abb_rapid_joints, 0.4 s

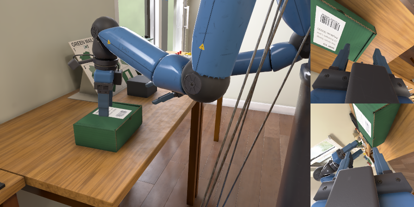R joints 7 -33 108 80 -50 10, 364 -80 142, 68 68 -29, -38 -2 -93, 52. L joints -21 5 105 -1 -104 -138, 453 79 138, 9 -2 -100, -36 93 -5, 60. Torso joints 782. Base. Camera 47 723 439, 33 -87 -36, -93 -36 0
T_ROB_R: MoveAbsJ [6.8,-32.7,108.3,79.9,-49.7,10.0], vmax, fine, tool0;
T_ROB_R: g_MoveTo 52.0;
T_ROB_L: MoveAbsJ [-20.5,4.6,105.1,-0.6,-104.4,-138.3], vmax, fine, tool0;
T_ROB_L: g_MoveTo 60.1;
Set_torso [782.5];
Set_base [0.0,0.0,0.0];

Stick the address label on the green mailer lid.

T_ROB_R: MoveAbsJ [6.8,-33.0,109.6,79.1,-49.9,11.3], vmax, fine, tool0;
T_ROB_R: g_MoveTo 59.6;
T_ROB_L: MoveAbsJ [-9.9,1.0,112.5,-1.7,-105.6,-137.8], vmax, fine, tool0;
Set_base [0.3,-0.1,0.0];
